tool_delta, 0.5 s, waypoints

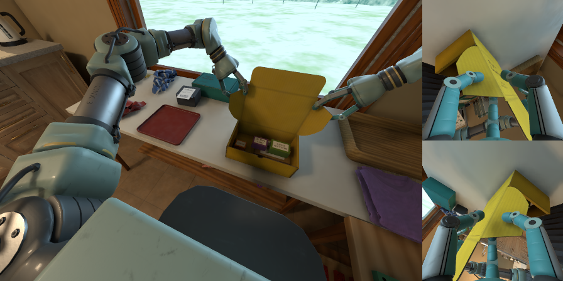R 390 307 417, -55 79 27, -36 6 -93, 34, tips 0 -25 147, 19 17 147, -22 12 146. L 120 306 529, 58 79 -20, 40 -6 91, 34, tips 0 25 147, 19 -16 146, -22 -11 146. Base. Head 23 49. Camera 521, 0 75 66, 100 0 0

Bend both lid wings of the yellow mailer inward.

R477489444496485543499t500500500i502496500m500501500 L477510444504485457499t500500500i502503500m501500500 B500500500 E500500
